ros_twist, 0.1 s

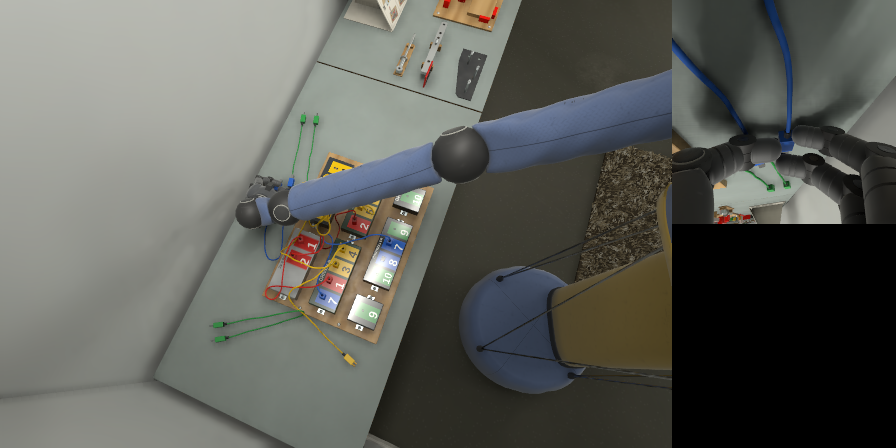R 1019 -326 866, -5 -62 -78, 94 -30 18, 1, tips 0 -14 158, 15 17 161, -15 3 158. Base. Camera 753 169 2005, 6 -32 -95, -100 -5 -5

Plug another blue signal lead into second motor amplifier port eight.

twist: {linear: {x: 0.055, y: -0.004, z: -0.004}, angular: {x: 0.00, y: 0.00, z: 0.00}}
gripper: {position: 0.000}
thumb: {thumb_x: 0.000, thumb_y: 0.000, thumb_z: 0.000}
index: {index_x: 0.000, index_y: 0.000, index_z: 0.000}
middle: {middle_x: 0.000, middle_y: 0.000, middle_z: 0.000}
cmd_vel: {linear: {x: 0.000, y: 0.000}, angular: {z: 0.00}}
